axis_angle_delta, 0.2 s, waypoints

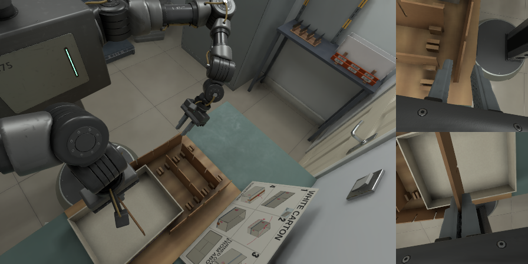R 489 -42 281, 1 0 -100, -5 -100 0, 2. L 381 302 129, -8 -60 -80, -99 13 0, 26. Base. Camera 675 -67 852, -28 48 -83, 71 69 16

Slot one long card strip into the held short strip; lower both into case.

right position: 0.0 0.0 0.0; rotation: 0.31 0.11 0.94 0.3; gripper: 0.4
left position: 0.1 -0.1 -4.9; rotation: 0.27 0.66 0.70 0.1
base: 0.0 0.0 0.0
